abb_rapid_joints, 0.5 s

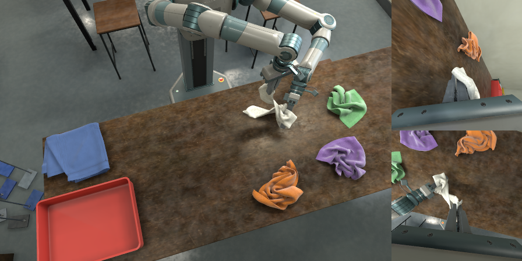R joints 126 -13 -121 48 -39 89 42, 655 127 318, 0 0 -100, 13 -99 0, 4. L joints 64 56 -71 107 -120 36 -79, 734 224 69, 66 -50 -56, 37 -44 82, 3. Torso joints 717. Base. Camera 1141 -300 1238, -40 7 -91, 27 96 -4
T_ROB_R: MoveAbsJ [125.6,-12.6,-121.3,47.6,-39.1,89.4,42.5], vmax, fine, tool0;
T_ROB_R: g_MoveTo 4.2;
T_ROB_L: MoveAbsJ [63.6,56.3,-71.4,106.7,-120.2,36.1,-79.1], vmax, fine, tool0;
T_ROB_L: g_MoveTo 2.9;
Set_torso [716.5];
Set_base [0.0,0.0,0.0];

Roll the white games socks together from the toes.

T_ROB_R: MoveAbsJ [124.6,-13.4,-120.8,45.8,-39.8,90.0,40.7], vmax, fine, tool0;
T_ROB_R: g_MoveTo 0.0;
T_ROB_L: MoveAbsJ [67.1,57.7,-76.1,105.4,-118.6,33.2,-100.0], vmax, fine, tool0;
T_ROB_L: g_MoveTo 0.0;
Set_base [-0.1,0.0,0.0];
